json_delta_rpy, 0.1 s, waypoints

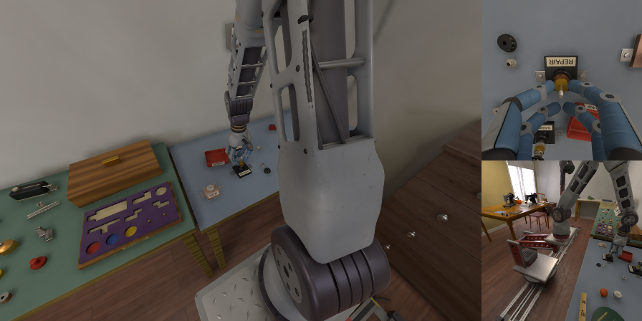R 744 -102 59, 0 0 -100, 1 100 0, 18, tips 18 -17 147, 18 17 147, -18 9 144, -18 -9 144. Base. Head -31 45. Camera 306 149 549, 61 -36 -71, -51 -86 0

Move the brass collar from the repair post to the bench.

{"arm": {"position": {"x": 0.1, "y": 0.2, "z": 15.6}, "rotation": {"roll": 0.0, "pitch": -0.1, "yaw": 0.4}, "grip": 0.03, "thumb": {"thumb_x": 0.0, "thumb_y": 7.4, "thumb_z": -2.4}, "index": {"index_x": 0.0, "index_y": -8.1, "index_z": -3.0}, "middle": {"middle_x": 0.0, "middle_y": -0.6, "middle_z": -0.2}, "ring": {"ring_x": 0.0, "ring_y": 0.6, "ring_z": -0.2}}, "base": {"forward": 0.0, "left": -0.5, "turn_left": 0.0}, "head": {"pan": -0.1, "tilt": -0.1}}
